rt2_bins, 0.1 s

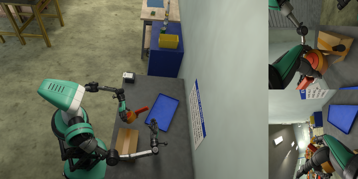R 571 -267 1154, -16 83 54, 76 45 -47, 96, tips 36 -32 113, 21 100 126, 4 100 125, -12 101 122, -27 99 105. L 446 -83 1063, 48 -51 -72, 74 67 3, 96, tips 15 4 125, 21 -110 121, 5 -111 123, -12 -108 121, -28 -104 102. Base. Camera 99 -905 2457, 28 58 -76, 91 -40 3

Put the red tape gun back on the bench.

0 128 128 128 128 128 128 0 128 128 128 128 128 128 128 128 128 128 128 128 128 128 128 128 128 128 128 128 128 29 127 129 128 128 128 128 128 128 128 128 128 128 128 128 128 131 147 121
